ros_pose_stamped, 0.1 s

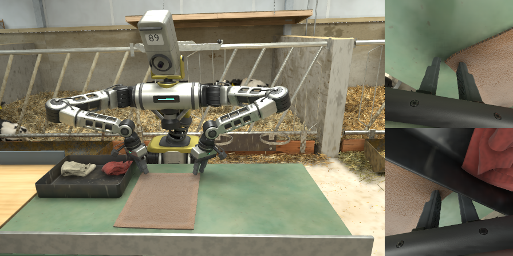R 239 -94 840, -13 23 -96, -70 -71 -8, 26. L 238 146 840, -16 -27 -95, 72 -69 8, 27. Base. Camera 1371 238 1406, -95 -9 -31, -9 100 -3
right_pose: {position: {x: 0.2391, y: -0.0940, z: 0.8402}, orientation: {x: -0.920, y: 0.369, z: 0.103, w: 0.083}}
right_gripper: {position: 0.0262}
left_pose: {position: {x: 0.2383, y: 0.1456, z: 0.8396}, orientation: {x: 0.911, y: 0.381, z: -0.128, w: 0.095}}
left_gripper: {position: 0.0265}
base: {forward: 0.0000, left: 0.0000, turn_left: 0.000}

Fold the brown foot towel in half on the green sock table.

right_pose: {position: {x: 0.2409, y: -0.0925, z: 0.8347}, orientation: {x: -0.920, y: 0.368, z: 0.104, w: 0.088}}
right_gripper: {position: 0.0227}
left_pose: {position: {x: 0.2398, y: 0.1439, z: 0.8349}, orientation: {x: 0.911, y: 0.378, z: -0.128, w: 0.100}}
left_gripper: {position: 0.0230}
base: {forward: 0.0000, left: 0.0001, turn_left: 0.000}
